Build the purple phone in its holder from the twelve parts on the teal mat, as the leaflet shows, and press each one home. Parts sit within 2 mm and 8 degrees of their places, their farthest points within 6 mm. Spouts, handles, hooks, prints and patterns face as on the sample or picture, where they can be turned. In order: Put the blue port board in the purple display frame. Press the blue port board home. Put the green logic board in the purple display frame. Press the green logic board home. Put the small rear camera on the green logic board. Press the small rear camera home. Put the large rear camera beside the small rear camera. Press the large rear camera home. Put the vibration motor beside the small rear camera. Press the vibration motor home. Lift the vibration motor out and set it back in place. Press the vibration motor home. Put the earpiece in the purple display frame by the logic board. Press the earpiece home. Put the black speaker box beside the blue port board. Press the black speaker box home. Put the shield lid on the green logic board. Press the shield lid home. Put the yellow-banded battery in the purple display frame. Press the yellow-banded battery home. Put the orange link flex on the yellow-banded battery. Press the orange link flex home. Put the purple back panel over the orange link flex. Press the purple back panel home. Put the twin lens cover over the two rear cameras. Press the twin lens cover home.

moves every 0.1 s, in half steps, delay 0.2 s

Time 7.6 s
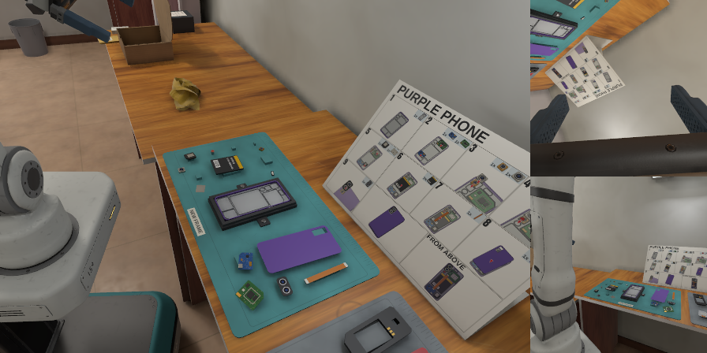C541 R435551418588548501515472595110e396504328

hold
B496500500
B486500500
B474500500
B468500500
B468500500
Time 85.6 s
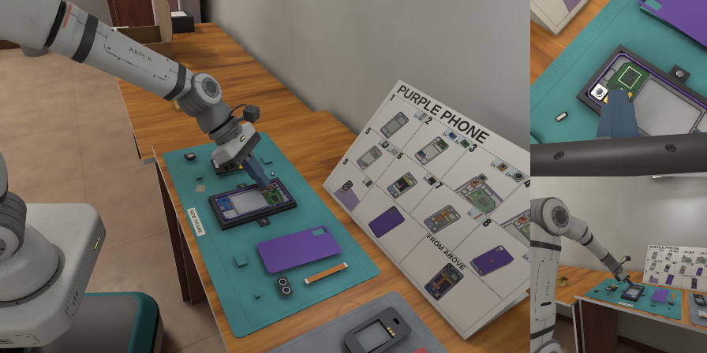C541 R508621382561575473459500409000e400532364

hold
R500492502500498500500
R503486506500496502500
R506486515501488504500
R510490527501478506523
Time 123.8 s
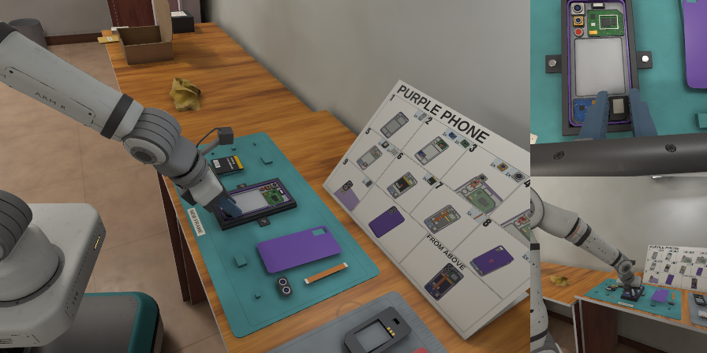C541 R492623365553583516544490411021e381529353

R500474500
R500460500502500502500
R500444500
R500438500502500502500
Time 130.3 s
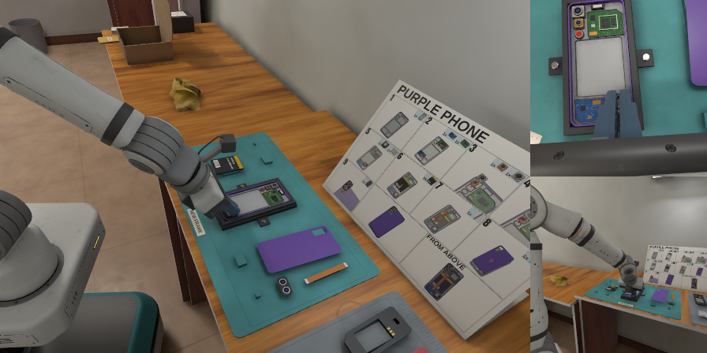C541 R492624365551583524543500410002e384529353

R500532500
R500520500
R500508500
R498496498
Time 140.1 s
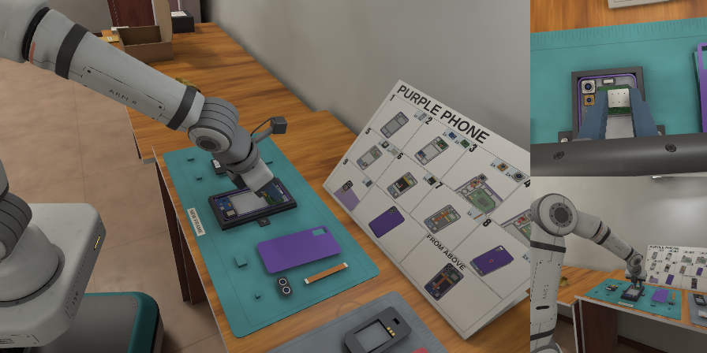C541 R513621376549584524543501410022e401532355

R500508500
R498506500
hold
R500500500
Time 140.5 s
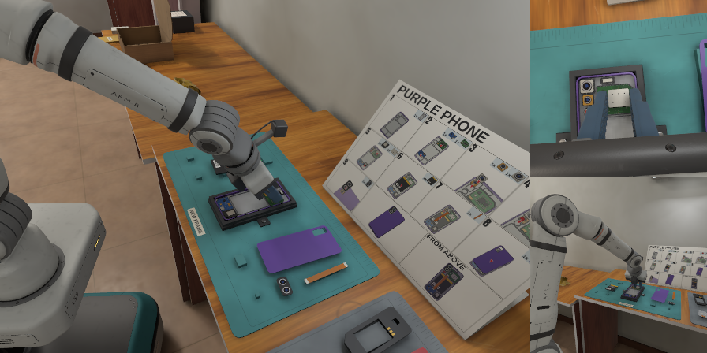C541 R513623376549584524543501410022e402532355

hold
hold
R500500500500500500505
hold
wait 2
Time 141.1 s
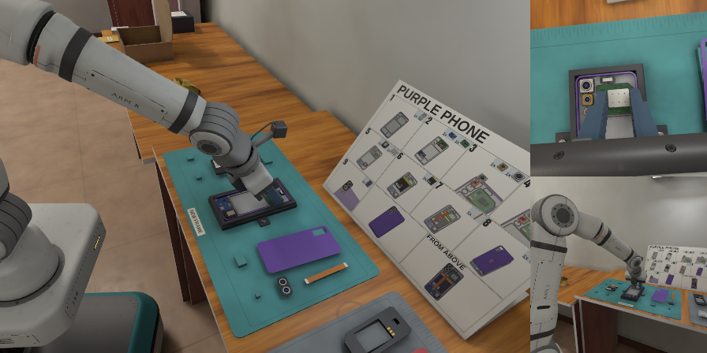C541 R513623376549584524543501410022e402532355

hold
R500496498
R500492498
R500492500
R500496502500500500497
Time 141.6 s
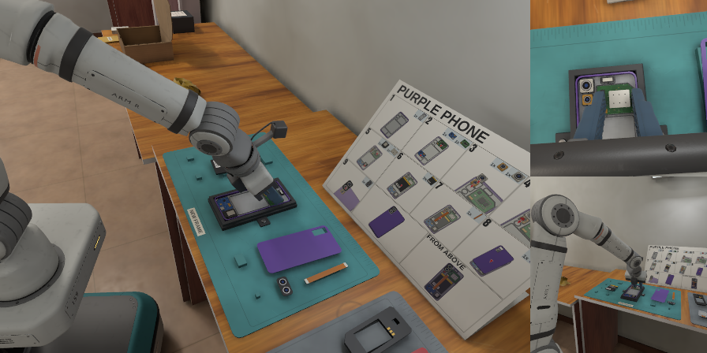C541 R513623376549584524543501410027e402532355

R507498505500500500496
R513498506
R511500504500498500497
hold
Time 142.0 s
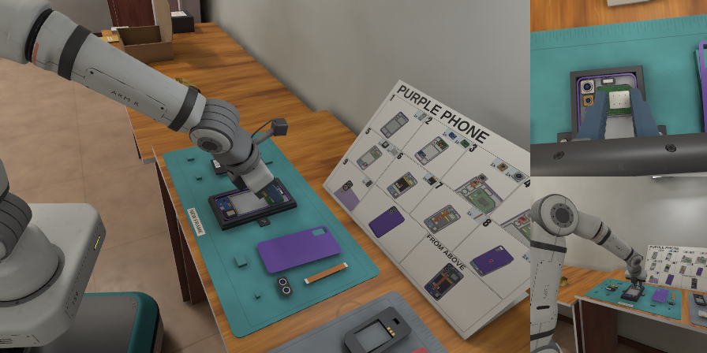C541 R513622377549584524543501410023e402532355

R500498500500500500497
hold
R500500500500500500497
hold
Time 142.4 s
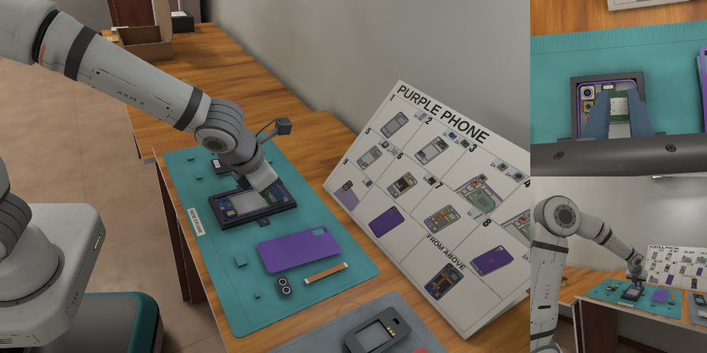C541 R515622377548584524543501410017e404532355

R500500500500500500497
hold
hold
R500504500
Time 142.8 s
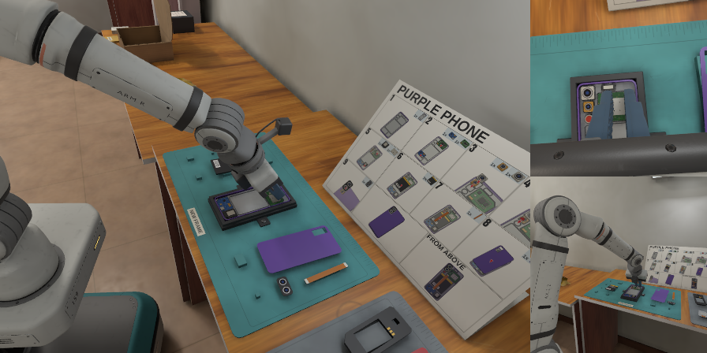C541 R515622377548584524543501410011e404533355

R500508500
R500514500
R500518500
R500524500
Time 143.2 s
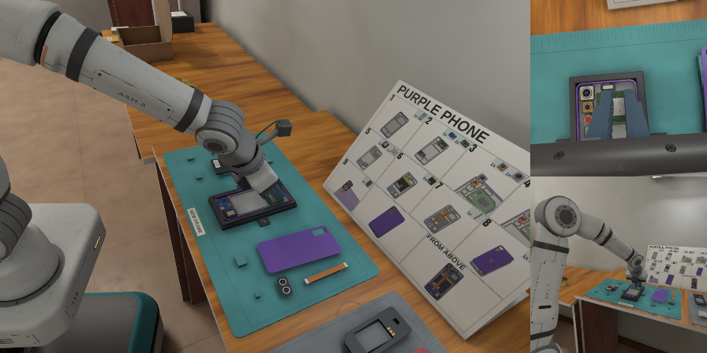C541 R515623377549584524543501410011e405533356

R500532500
R500536500
R500538500
hold
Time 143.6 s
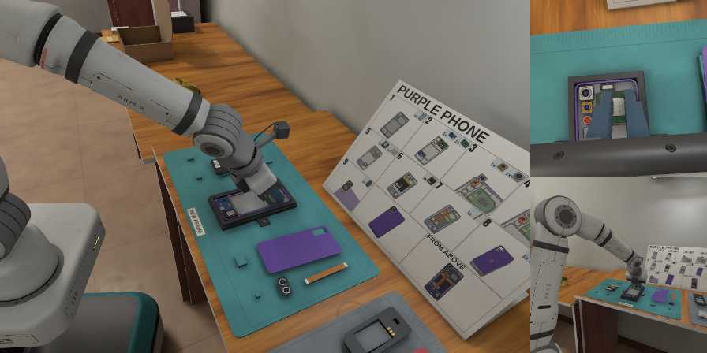C541 R515624377550583525543501410011e405533356

R500536500
R500526500
R500514500
R500502500
R498490500
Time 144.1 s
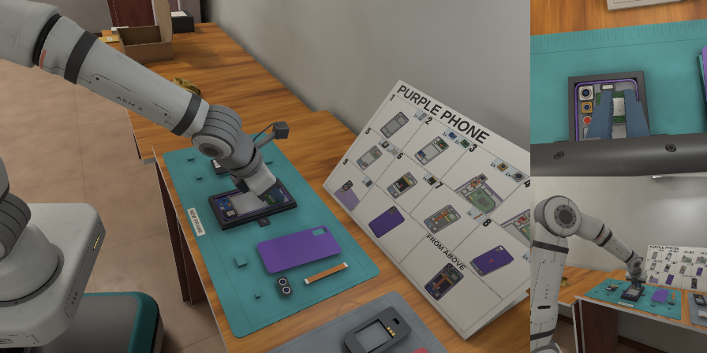C541 R515624377550583525543501410011e405533355

R498484500
R500484500
hold
R500498500
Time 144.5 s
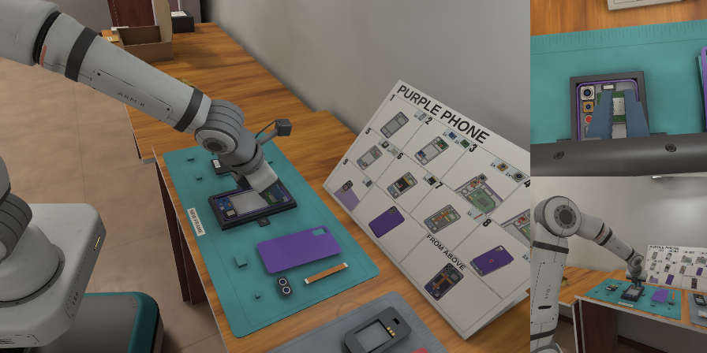C541 R515622377548584524543501410011e404533356

hold
hold
R497492505
R488486512
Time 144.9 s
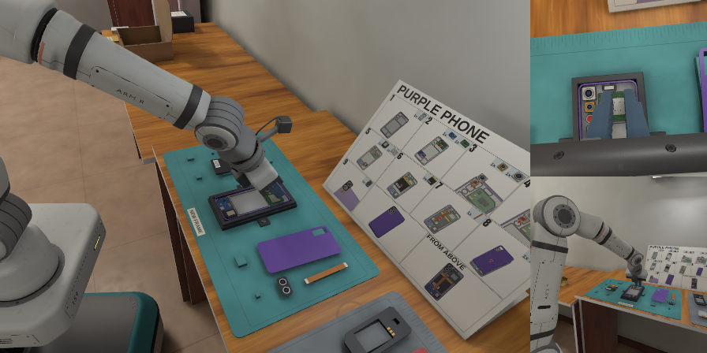C541 R515621377548584524543501410011e403532355

R468484531500502500500
R451488550500504500540
R437492564500506498540
R429496569500506498540
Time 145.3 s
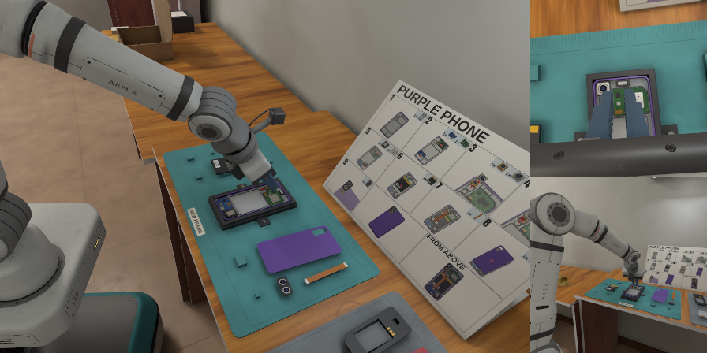C541 R510618382549584524542501409011e400531356

R426500573500506500540
R428502571500506502533
R440506559
R454508545502502500500
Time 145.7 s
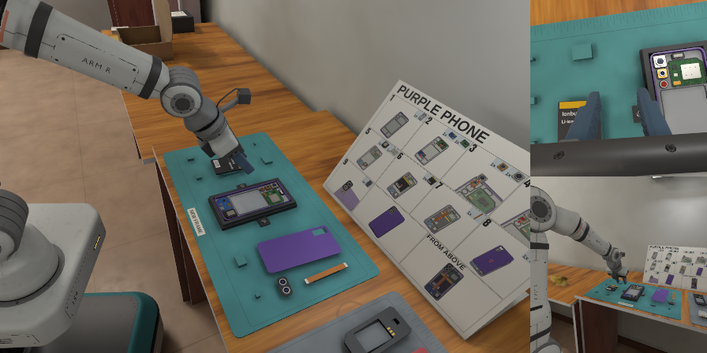C541 R495618397550584520538500407043e388529357

R475512526502502500500
R489514510
hold
hold
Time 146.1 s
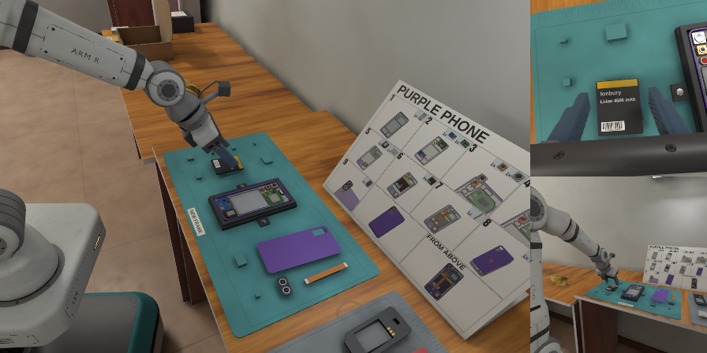C541 R487620404551584520536500407062e383529357

R500500500
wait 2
R500508500
R500516500
R500520500
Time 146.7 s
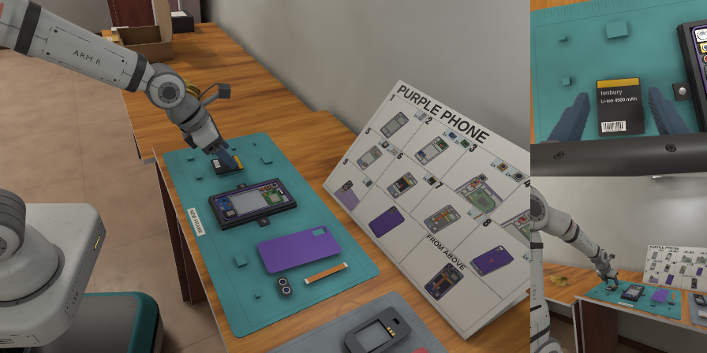C541 R487621405551584520536500407062e384529357

R500516500
R500510500
R500506500
hold
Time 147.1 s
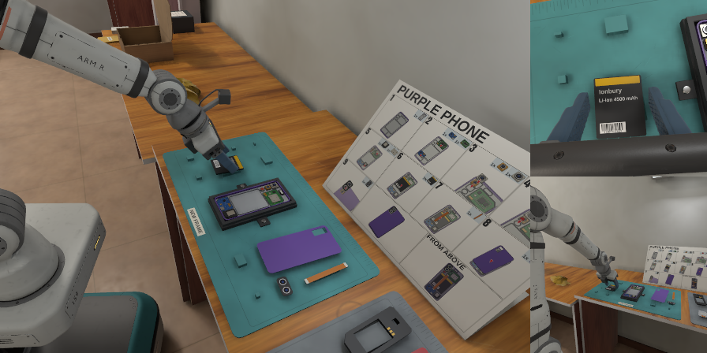C541 R487624405551584520536500407062e385529358

hold
R500500500500500500497
hold
hold
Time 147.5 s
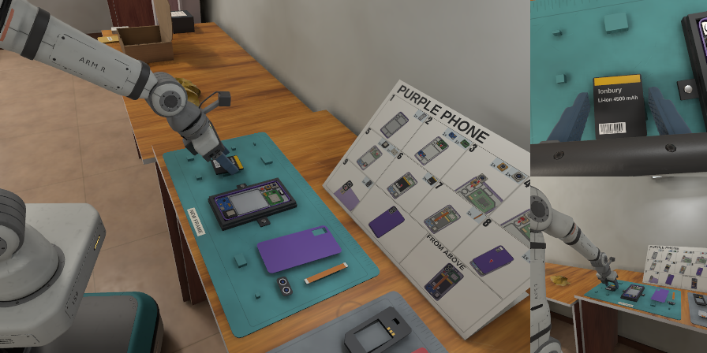C541 R487625405551584520536500407062e386529358

R500498500500500500497
hold
R500500500500500500497
hold
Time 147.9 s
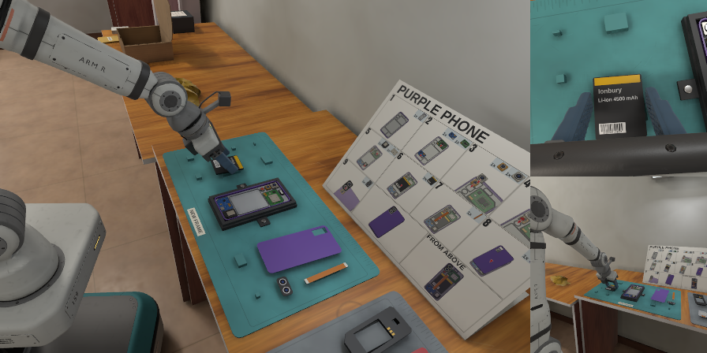C541 R487625405551584520536500407056e386529358

R500500500500500500497
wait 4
R500488500
R500476500
R502466498
R505466491
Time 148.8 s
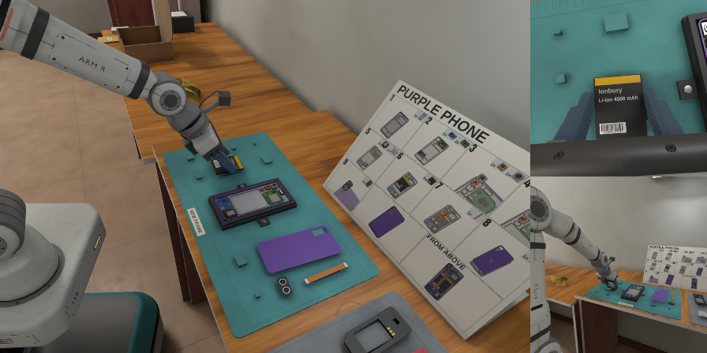C541 R487624405551584520536500407054e385529358

R514476470500498500500
R523490448500496500500
R532498431500496500500
R537500420500496500500
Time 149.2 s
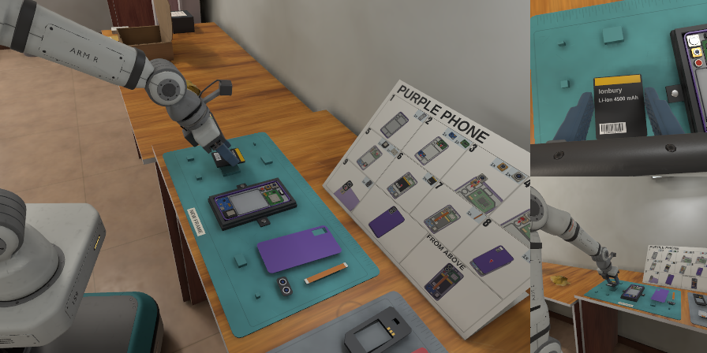C541 R488618402551584520537501407054e383529356

R538500416500494500500
R538502418498494498500
R532504431498494498500
R523510448
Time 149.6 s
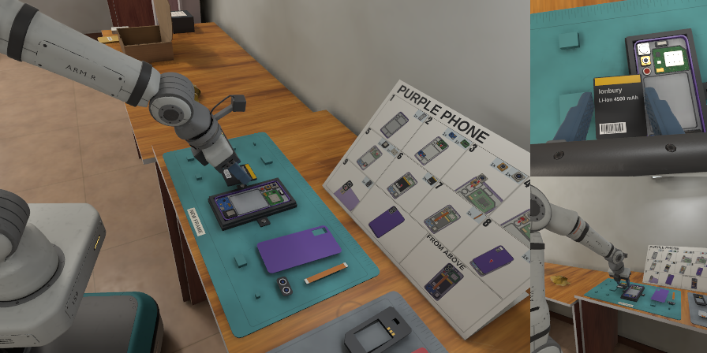C541 R496618386549584523540501408054e385529355

R514512470
R504510489500500500500
R500506498
hold
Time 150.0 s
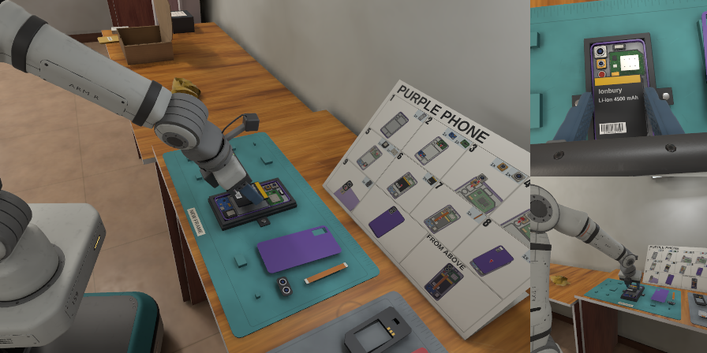C541 R501620375549584524543501410054e390530354

R500500500
hold
R500500500
R500504500
R500508500
R500510500
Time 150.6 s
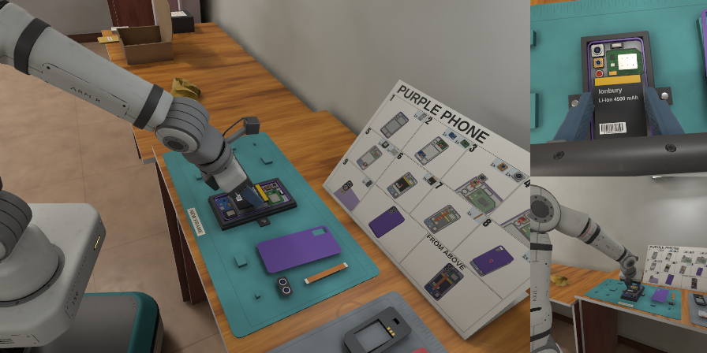C541 R501620374549584524543501410054e390530354

R498508500
R498506500
hold
hold
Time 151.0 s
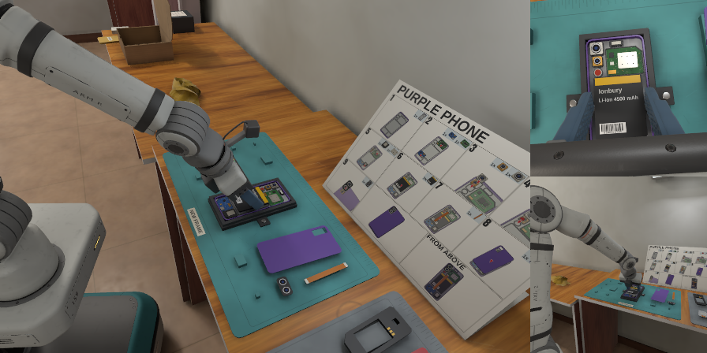C541 R501622374549584524543501410054e391530354

hold
R500500500500500500505
hold
hold
hold
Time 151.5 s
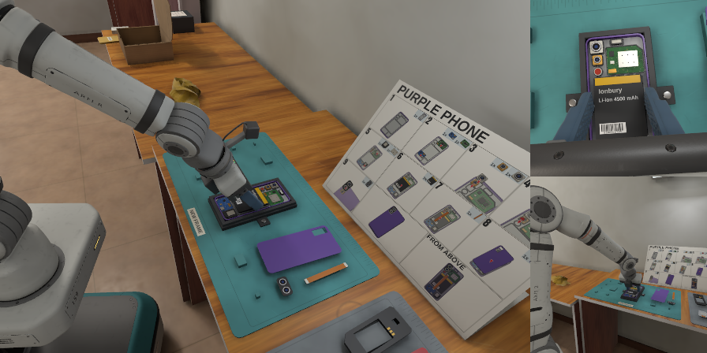C541 R501623375549584524543501410058e392530354

R500498500
R500494500
R500492500
R500494498
R500496500500500500497
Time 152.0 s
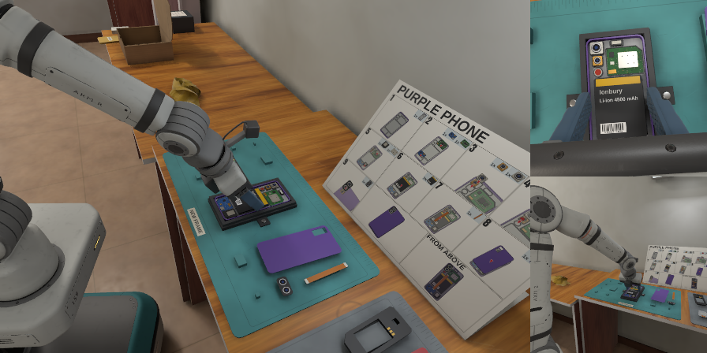C541 R501622375549584524543501410059e391530354

R500498500
hold
R500500500500500500497
hold
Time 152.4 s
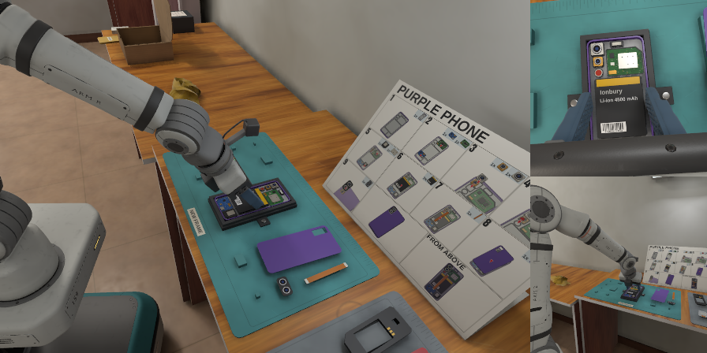C541 R501621374549584524543501410056e391530354

R500500500500500500497
hold
R500500500500500500497
hold
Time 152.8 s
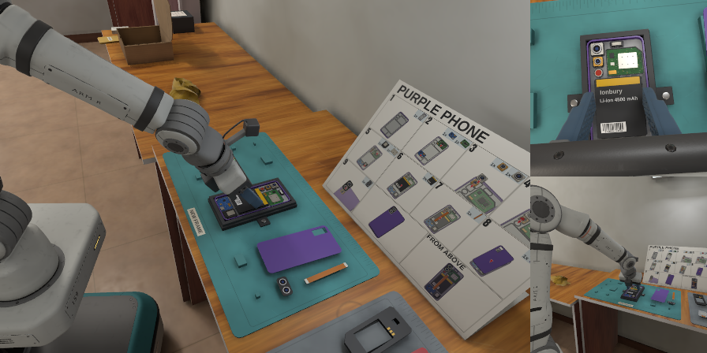C541 R501622374549584524543501410050e391530354

R500500500500500500497
hold
R500500500500500500497
R500502500
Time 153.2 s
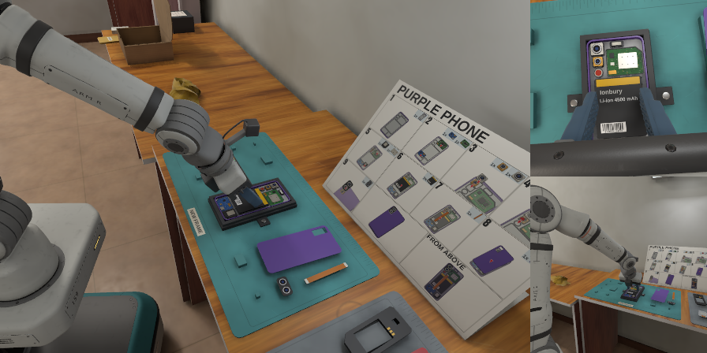C541 R501622374549584524543501410044e391530354

R500506500
R500512500
R500516500
R500520500
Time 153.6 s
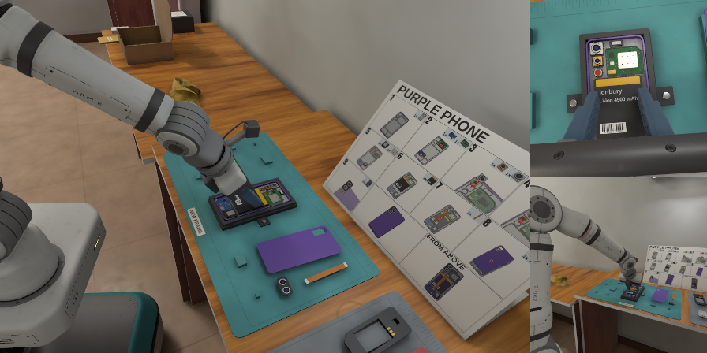C541 R501623375549584524543501410041e391530354

R500530500
R500534500
R500538500
hold
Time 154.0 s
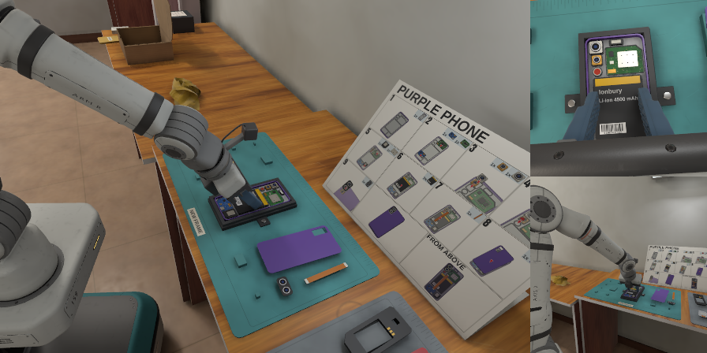C541 R501623375551582525543500410041e392530354

hold
R500532500
R500520500
R500508500
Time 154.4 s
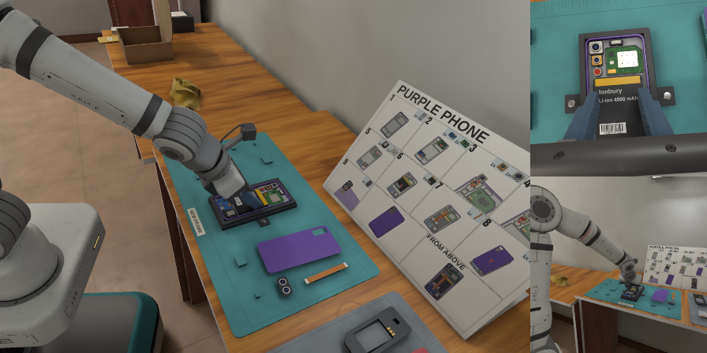C541 R501623375552582525543501410041e392530354

R498496500
R498488500
R500482500
R500488500
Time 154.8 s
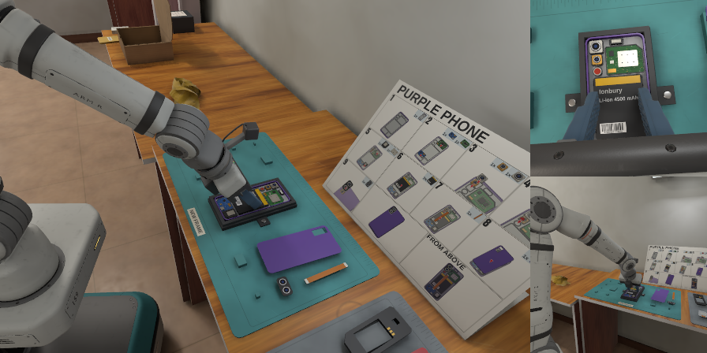C541 R501623374549583524543501410041e391530354

hold
hold
R502490498
R505480493
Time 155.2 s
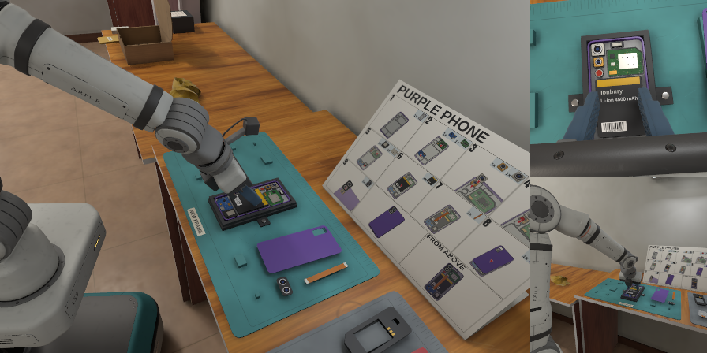C541 R501621375549584524543501410041e390530354

R517478481
R531484465500500500497
R547492451
R556498439500500500497
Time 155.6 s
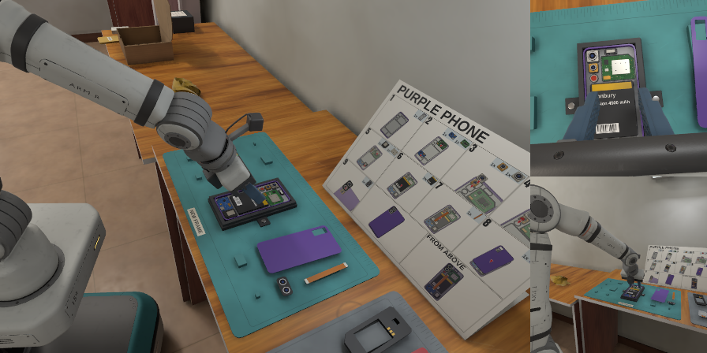C541 R504617372549584524543501410041e390530354

R559502435
R561502434500500500497
R559500435
R559500435500500500497
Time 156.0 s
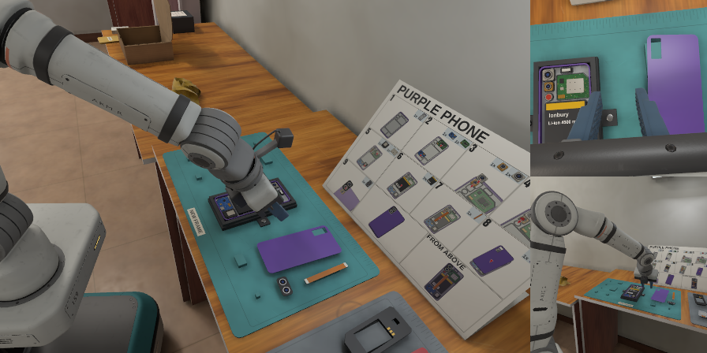C541 R515617359549584524543501410032e400532352

R559500435
R559502435498502498497
R558502437
R550502444500500500497
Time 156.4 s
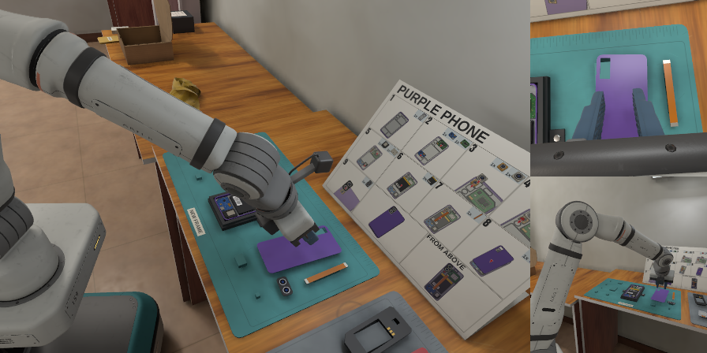C541 R528616345549584525543501410026e413536347

R537510460
R521518477500500500497
R509520491
R504518497500500498497
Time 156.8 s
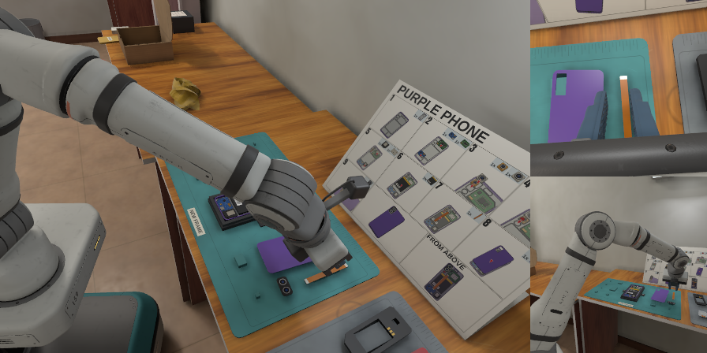C541 R538618335548584524543501410020e423541342

R500510500
hold
R498500500
hold
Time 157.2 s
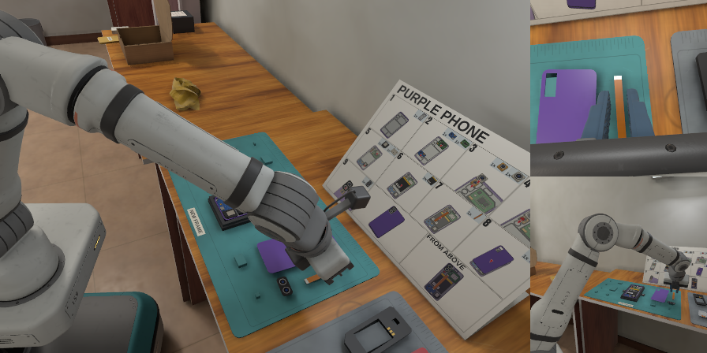C541 R539621334549584524543501410017e425542341

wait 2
R495504497
R491510495
R493514497
R498514498
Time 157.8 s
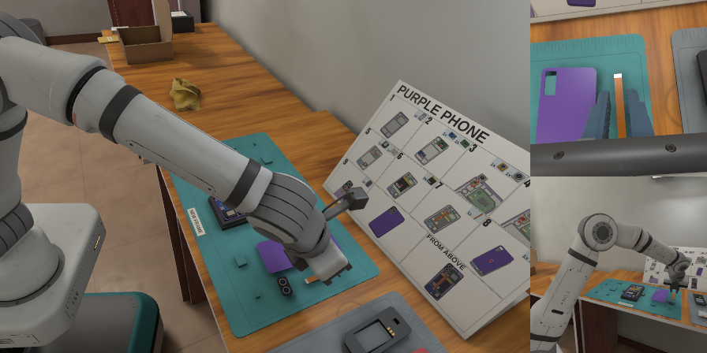C541 R538622334549584524543501410017e425542341

R500514500
R500510500
R500506500
R500504500
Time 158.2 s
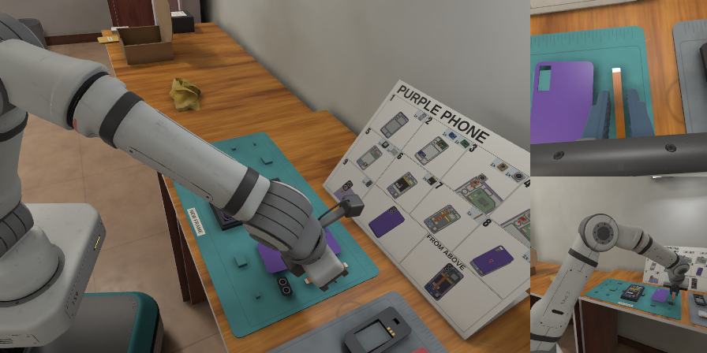C541 R538625333549584524543501410017e425542340

hold
hold
R500498500500500500497
R500498500500500500496
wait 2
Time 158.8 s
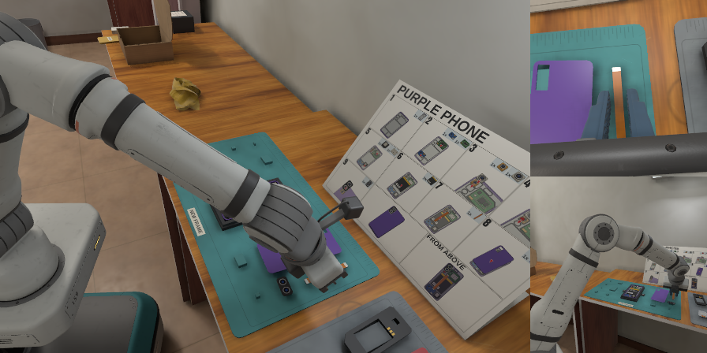C541 R538626333549584524543501410017e426543340

R498500500500500500497
hold
R500500500500500500497
hold
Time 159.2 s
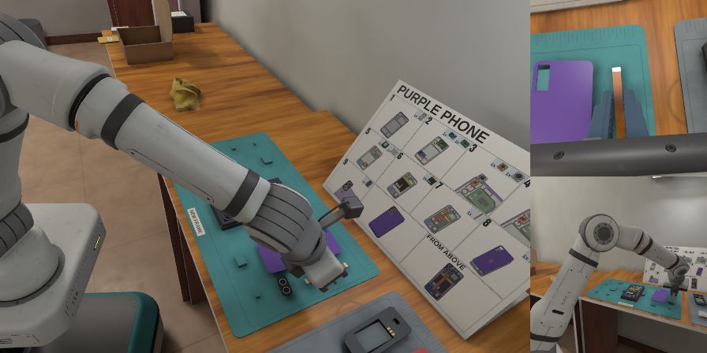C541 R538625333549584524543501410010e426543340

hold
hold
R500486500
R500474500
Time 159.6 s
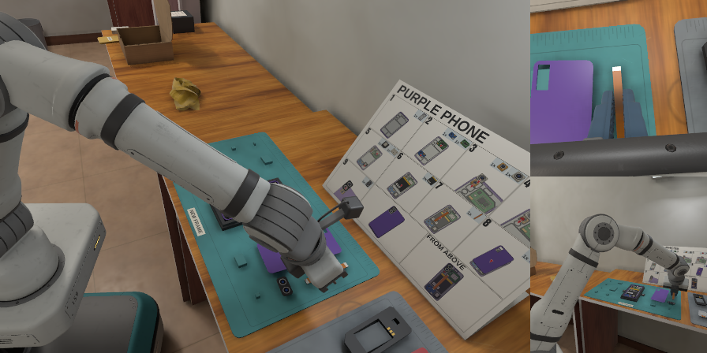C541 R538626333549584524543501410009e426543340

R496462503
R493462507
R481472523
R466488541
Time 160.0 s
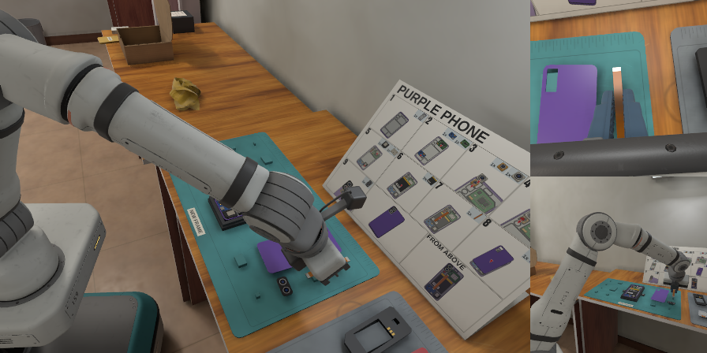C541 R537620334549584524543501410009e424542341

R448496560
R439498569
R434498574
R434498574
